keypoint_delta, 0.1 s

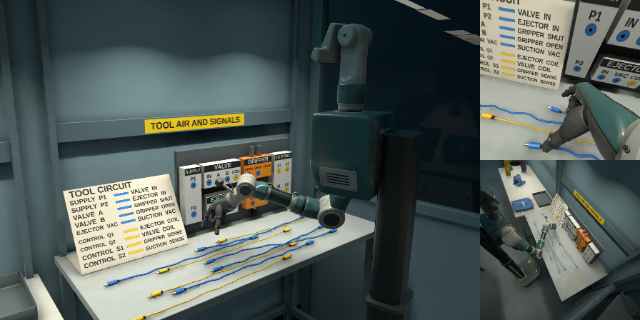R -110 555 1382, -36 88 -31, -52 8 85, 70, tips 15 -12 123, 15 103 124, 6 44 75, -10 40 66, -21 39 60. Base. Camera 661, 0 21 98, 100 -1 0

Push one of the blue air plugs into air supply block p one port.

R490520513490500514508498484t500512501i500484497m500500500r500500500l500500500 B500500500
